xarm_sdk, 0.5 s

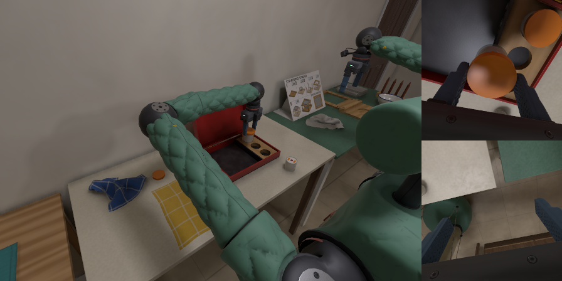R 473 -632 1166, 0 0 -100, 0 -100 0, 110. L 684 -220 954, -1 0 -100, 11 -99 -1, 60. Base. Camera 57 457 1531, 67 -47 -58, -57 -82 1
right.set_servo_cartesian([472.8, -631.6, 1166.1, -179.8, 0.2, 0.0])
right.set_gripper_position(850)
left.set_servo_cartesian([684.4, -219.7, 953.6, -179.7, 0.4, 6.2])
left.set_gripper_position(462)
base.move(0.0, 0.0, 0.0)

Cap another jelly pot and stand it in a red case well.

right.set_servo_cartesian([472.7, -630.6, 1166.5, -179.8, 0.2, 0.0])
left.set_servo_cartesian([682.8, -239.7, 951.0, -180.0, 0.6, 0.6])
left.set_gripper_position(385)
